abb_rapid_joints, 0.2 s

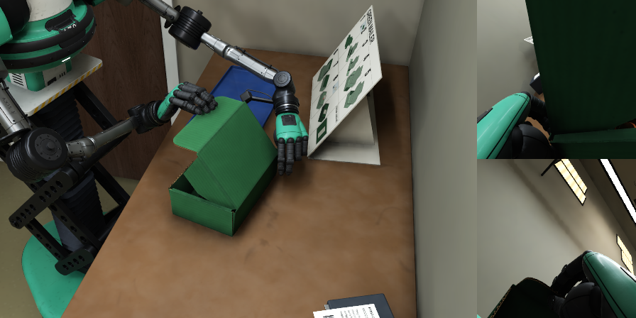R joints 47 15 -98 94 -80 -96 102, 454 62 981, 100 0 -9, 9 0 100, 0, tips 15 43 123, 19 55 124, 4 56 125, -13 56 121, -27 54 109. L joints 49 24 -42 54 102 -47 -73, 632 101 828, 20 -37 -91, -46 78 -42, 10, tips 17 -34 125, 24 -59 125, 6 -59 126, -10 -40 66, -22 -39 59. Torso joints 287. Base. Camera 968 -814 1656, -35 69 -64, 89 45 0
T_ROB_R: MoveAbsJ [47.1,15.0,-98.2,94.5,-80.4,-95.9,101.7], vmax, fine, tool0;
T_ROB_R: g_MoveTo 0.0;
T_ROB_R: Set_thumb [14.6,43.2,123.0];
T_ROB_R: Set_index [19.4,55.4,123.7];
T_ROB_R: Set_middle [3.7,55.9,125.2];
T_ROB_R: Set_ring [-13.3,55.9,121.4];
T_ROB_R: Set_little [-26.9,54.0,109.3];
T_ROB_L: MoveAbsJ [48.6,24.5,-42.3,54.0,102.4,-47.4,-72.7], vmax, fine, tool0;
T_ROB_L: g_MoveTo 9.9;
T_ROB_L: Set_thumb [16.8,-34.2,124.6];
T_ROB_L: Set_index [23.9,-59.2,124.9];
T_ROB_L: Set_middle [6.2,-59.0,125.5];
T_ROB_L: Set_ring [-9.9,-39.9,66.3];
T_ROB_L: Set_little [-21.6,-39.0,59.5];
Set_torso [287.3];
Set_base [0.0,0.0,0.0];

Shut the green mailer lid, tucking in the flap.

T_ROB_R: MoveAbsJ [46.9,15.0,-97.7,96.0,-79.6,-95.9,100.6], vmax, fine, tool0;
T_ROB_R: Set_thumb [19.3,71.8,107.5];
T_ROB_R: Set_index [19.6,42.0,117.9];
T_ROB_R: Set_middle [4.3,47.0,121.2];
T_ROB_R: Set_ring [-12.7,52.2,120.0];
T_ROB_R: Set_little [-26.7,52.2,108.8];
T_ROB_L: MoveAbsJ [48.3,24.7,-42.4,54.6,102.2,-46.9,-72.3], vmax, fine, tool0;
T_ROB_L: g_MoveTo 9.2;
T_ROB_L: Set_thumb [19.1,-34.5,124.6];
T_ROB_L: Set_index [23.4,-59.1,124.7];
T_ROB_L: Set_middle [6.5,-59.1,124.7];
T_ROB_L: Set_ring [-10.1,-40.1,66.2];
T_ROB_L: Set_little [-21.3,-38.9,60.1];
Set_base [-0.1,0.0,0.0];
